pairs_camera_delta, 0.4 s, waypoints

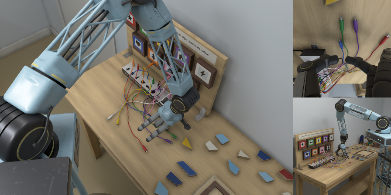R 82 108 1287, -24 38 89, -77 49 -41, 17, tips 0 -22 157, 30 121 160, 0 19 160, -30 124 157. Base. Camera 1156, 0 -60 -80

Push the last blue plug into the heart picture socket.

position x=-8 y=+13 z=+27 rotation rx=-5.2 ry=+0.9 rz=+0.7 grip=-12 thumb thumb_x=+0 thumb_y=+4 thumb_z=-2 index index_x=+0 index_y=+2 index_z=-2 middle middle_x=+0 middle_y=-6 middle_z=-2 ring ring_x=+0 ring_y=-1 ring_z=+1
